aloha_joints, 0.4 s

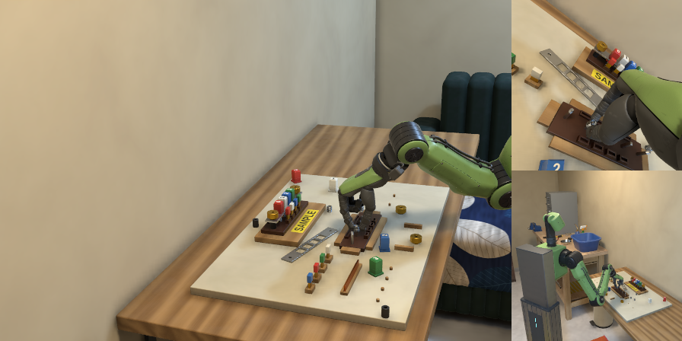R joints 7 24 121 -98 39, 472 -315 876, -1 -3 -100, 81 -59 1, 2, tips 15 33 125, 16 57 126, 6 44 69, -10 41 61. Torso joints 688. Base. Camera 892 950 1491, -15 -93 -34, -98 18 -5
[0.115, 0.421, 2.106, -1.709, 0.686, 0.02, 0.015, 0.033, 0.125, 0.016, 0.057, 0.126, 0.006, 0.044, 0.069, -0.010, 0.041, 0.061, 0.688, 0.000, 0.000, 0.000]

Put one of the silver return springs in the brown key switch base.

[0.104, 0.418, 2.095, -1.684, 0.680, 0.00, 0.015, 0.039, 0.123, 0.017, 0.051, 0.124, 0.006, 0.044, 0.070, -0.010, 0.041, 0.062, 0.688, 0.000, 0.000, 0.000]
